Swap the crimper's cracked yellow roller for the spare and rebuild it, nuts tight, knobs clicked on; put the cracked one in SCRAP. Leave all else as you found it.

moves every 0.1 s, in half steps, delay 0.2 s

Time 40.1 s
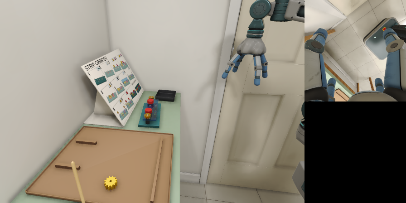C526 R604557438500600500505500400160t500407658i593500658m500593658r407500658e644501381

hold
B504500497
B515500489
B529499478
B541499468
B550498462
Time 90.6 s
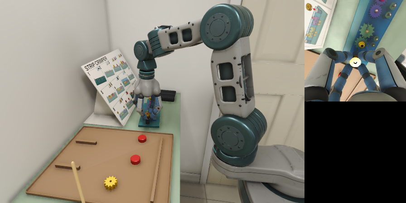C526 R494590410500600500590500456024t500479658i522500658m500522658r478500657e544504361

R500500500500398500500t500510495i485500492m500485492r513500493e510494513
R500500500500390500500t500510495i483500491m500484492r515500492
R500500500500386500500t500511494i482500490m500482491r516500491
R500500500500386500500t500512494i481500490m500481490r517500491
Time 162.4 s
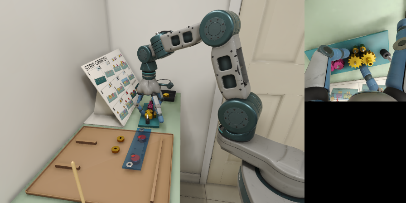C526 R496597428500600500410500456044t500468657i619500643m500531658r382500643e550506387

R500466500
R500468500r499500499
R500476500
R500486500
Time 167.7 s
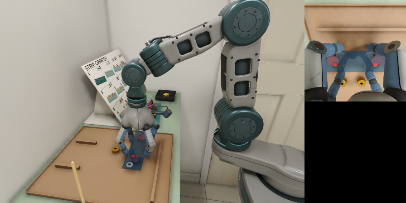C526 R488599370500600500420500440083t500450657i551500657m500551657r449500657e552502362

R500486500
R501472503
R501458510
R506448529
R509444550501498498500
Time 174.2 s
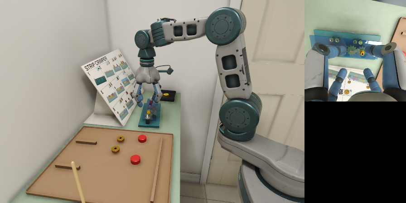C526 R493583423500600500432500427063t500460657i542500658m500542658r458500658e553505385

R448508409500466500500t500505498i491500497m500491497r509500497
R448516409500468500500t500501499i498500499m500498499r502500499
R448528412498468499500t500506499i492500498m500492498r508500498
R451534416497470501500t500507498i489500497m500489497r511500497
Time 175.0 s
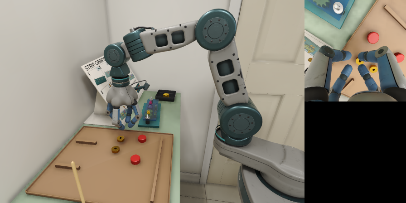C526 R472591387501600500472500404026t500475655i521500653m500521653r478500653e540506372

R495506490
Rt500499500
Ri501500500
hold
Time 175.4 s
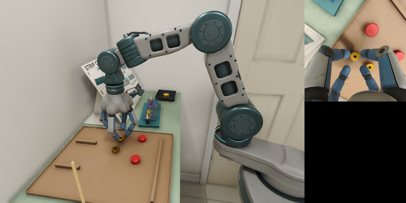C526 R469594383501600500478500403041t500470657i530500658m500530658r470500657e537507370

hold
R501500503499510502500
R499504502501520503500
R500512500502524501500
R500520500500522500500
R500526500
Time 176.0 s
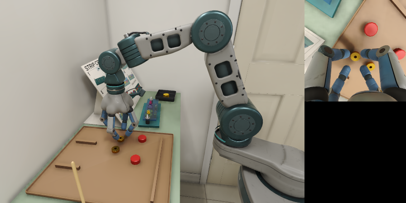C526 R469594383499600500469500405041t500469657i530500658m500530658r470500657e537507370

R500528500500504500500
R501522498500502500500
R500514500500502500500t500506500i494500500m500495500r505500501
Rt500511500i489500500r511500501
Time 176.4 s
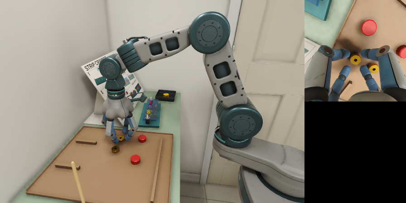C526 R469600383500600500461500408041t500469657i530500658m500530658r470500657e535508370

Rt500508500i495500500m500494500r510500500
R500500500500498500500t500505500i494500500m500494500r506500500
Rt500502500m500495500r503500500
Rt500502499i496500498m500497498r504500498
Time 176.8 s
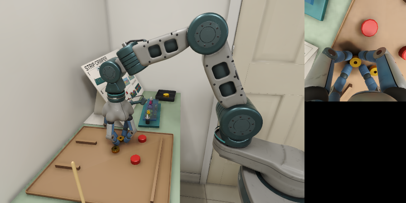C526 R469601383500600500460500408027t500479658i523500658m500525658r478500658e535508370

Rt500505497i492500496m500493496r509500496
Rt500507496i489500494m500490494r512500494
Rt500506497
Rm500491496
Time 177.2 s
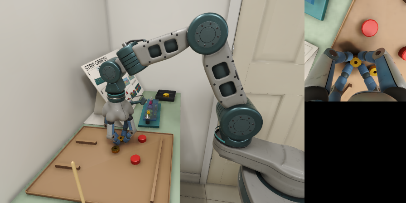C526 R469601383500600500461500408023t500480657i521500657m500522657r480500657e535508370

R500496500i490500496
R500492500
R500480500
R502468501
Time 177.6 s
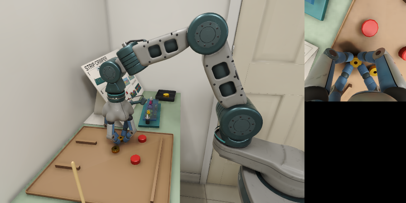C526 R469601383500600500461500408022t500481656i521500657m500522656r480500657e535508370

R505456510500498500500
R510448525500494500500
R517442545500488500500
R526442565500482500500
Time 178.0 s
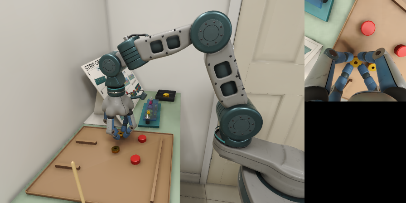C526 R470593384500600500462500407022t500481656i521500657m500522656r480500657e538506371

R531446580500478500500
R534454589500476500500t500506497i488500494m500490495r512500494
R535466592501474498500t500507497i486500493m500488495r514500493
R537478596501474498500t500508497
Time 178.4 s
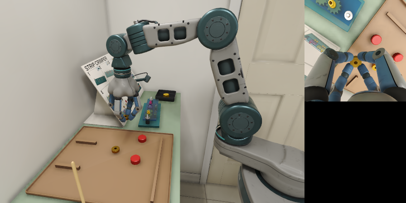C526 R475583396499600500473500404022t500481656i521500657m500522656r480500657e543505375

R536488597500474500500
R538496598500474500500
R538498598500472500500m500488494
R539500597500472500500
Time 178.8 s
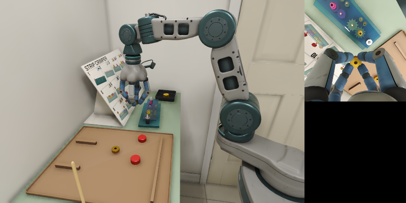C526 R482577416500600500492500400021t500481656i521500657m500521656r481500657e547506384

R538500598500474500500
R538500598500474500500
R534502589502476501500
R530506577502480501500
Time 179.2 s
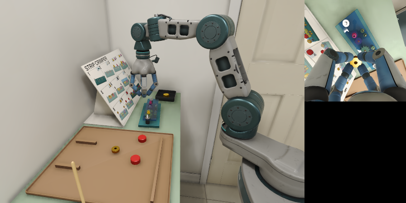C526 R492577440500600499515499401021t500481657i521500657m500521656r481500657e549510398

R522508556502484501500
R512510533500490500500
R507508516
hold
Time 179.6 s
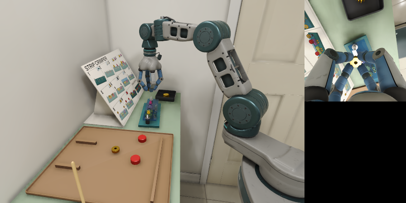C526 R497578454500600500528500404021t500481657i521500657m500521656r481500657e549513404

R500502500502500501500
hold
hold
R500500500501490498500
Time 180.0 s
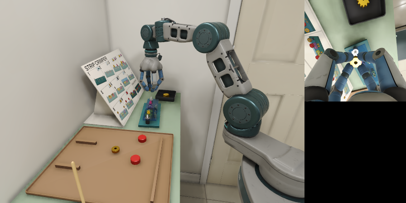C526 R498579456499600500530500404021t500481657i521500657m500521656r481500657e550514405

R500502500501478498500
R498508499500468500500
R500518500500464500500
R500526500500474500500
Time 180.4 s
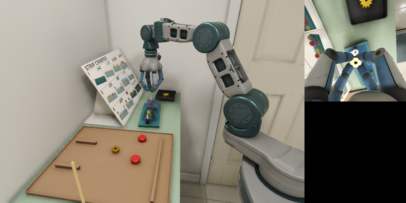C526 R498580456500600500537500407021t500481657i521500657m500521656r481500657e549514405

R499532497500486500500
R501534498
R500530500
R500522500
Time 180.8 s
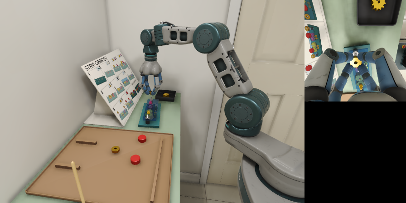C526 R498586456500600500554500416021t500481657i521500657m500521656r481500657e550515406

R500512500t500506497i488501494m501491496r512501494
Rt500505498i490501496m501494498r510501496
R500502500i490501496
Rm501493497r510501495
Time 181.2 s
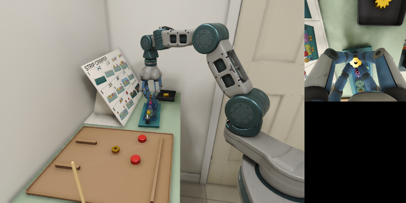C526 R498590456500600500554500416021t500481657i521500657m500521656r480500657e550515406

Rm501492497r511501495
hold
R500500500500502500500t500507496i487501493m501489495r514501493
R500500500500506500500t500508496i486501493m501489495r514501493
R502502501500530500500i486501493m501489495r515501493
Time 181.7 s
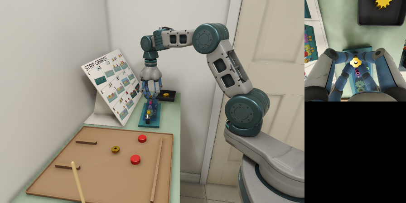C526 R498590456500600500554500416022t500481657i521500657m500522657r480500657e550515406

R502502501500572500500m501489495r515501493
R502502501500602500500t500508496i485501493m501488494r516501492
R502502501500612500500t500510496i483501492m501486493r518501491
R502502501500614500500t500511495i481501490m501484492r520501489
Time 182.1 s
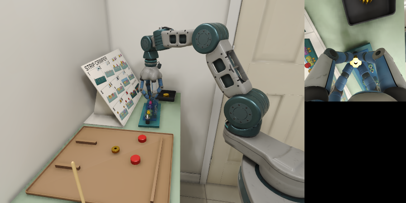C526 R498590456500600500521500402021t500481656i520500657m500521657r481500657e549515406

R502502501500614500500t500511494i480501489m501483491r521501488
R500500500500614500500i480501489m501483491r521501488
R500500500498614499500i480501490r520501489
R500500500498612499500
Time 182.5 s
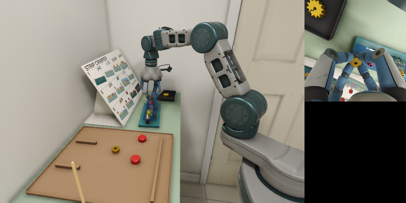C526 R498590456500600500434500425021t500482656i520500657m500521656r481500657e547514404

R500500500500612500500
R500500500501612498500
R500500500501614498500
R500500500500614500500t500511495i480501489m501483492r520501489e498500496
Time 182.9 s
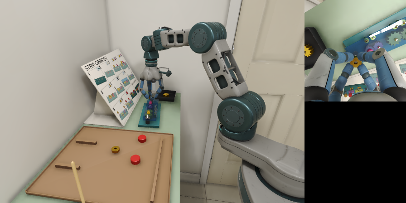C526 R498590456500600500401500488021t500482656i520500657m500521656r481500657e545514402

R502500501500612500500
R500500500500612500500
R500502500500614500500
R500500500500614500500
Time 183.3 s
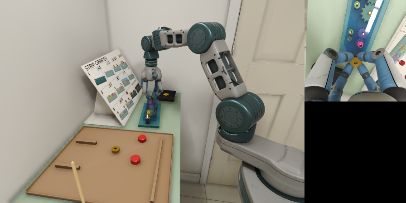C526 R498591456500600500424500565021t500481656i520500657m500521656r481500657e544514401

R500500500500614500500
R500500500500614500500
R500500500500612500500
R500500500501612498500
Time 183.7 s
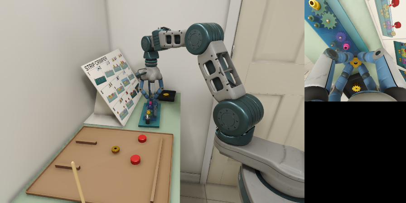C526 R498591455500600500508500600021t500481656i520500657m500521656r481500657e542515399

R500500500501614498500
R500500500500614500500
R500502500500612500500i480501490m501483492r520501489
R500500500500612500500i480501490m501484492r520501489
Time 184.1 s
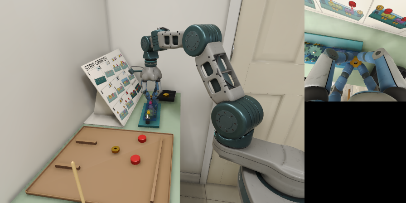C526 R498591455500600500572500569021t500481656i520500657m500521656r481500657e540515398

R500500500500614500500i480501490m501484492r520501489
R500502500500588500500t500506497i490501495m501491496r511501495
R500502500501542498500t500499500i500500499m500499500r499500500
R502500501501484498500t500498500i502500500m500502500r498500500
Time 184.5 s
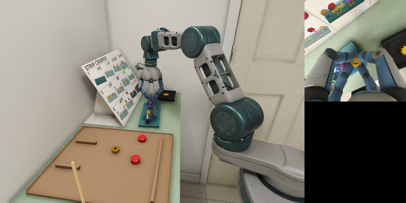C526 R498591455500600500599500490021t500481656i520500657m500521656r481500657e538517396

R500500500500432500500t500496500i504500500m500504500r496500500
R500500500500400500500
R498498499500388500500
R498498499500386500500m500500499
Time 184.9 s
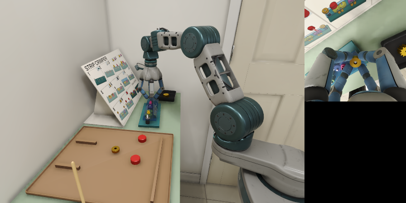C526 R498591456500600500599500517027t500478656i523500657m500524657r478500657e538517396

R500498500499386502500t500499500i501500500m500501500r498500500
R500498500499386502500t500498500
R500500500500386500500t500498501i501500500r498500500
R500500500500386500500t500498501m500501501r498500500
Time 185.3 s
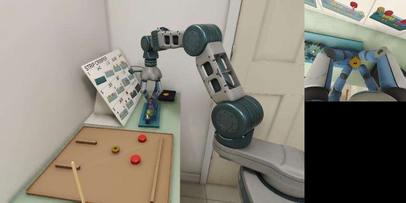C526 R498590455500600500554500584030t500476656i525500657m500525656r476500657e540515398

R500498500500386500500i501500501m500501501
R500498500500386500500
R500500500500386500500
R502500501498388499500
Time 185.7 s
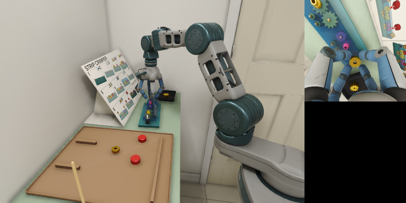C526 R498590455500600500463500593033t500474657i526500657m500526657r473500657e542514399

R502500501498388499500
R500500500500386500500
R500500500500386500500
R500500500500386500500
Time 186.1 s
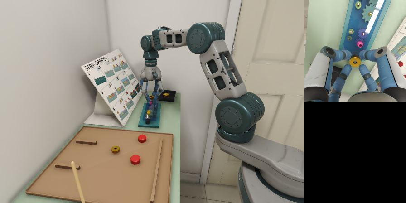C526 R498590456500600500406500535034t500474657i527500658m500527657r473500657e544514401

R500500500500386500500
R500500500500386500500
R500500500500386500500
R500500500500388500500
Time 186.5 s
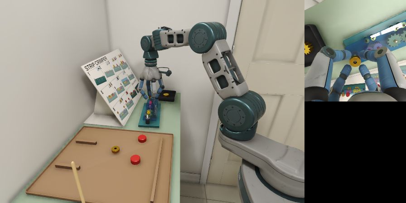C526 R498590456500600500412500453034t500474657i527500658m500527657r473500657e546514403

R500500500500388500500
R500500500500386500500
R500500500500386500500
R500498500499386502500
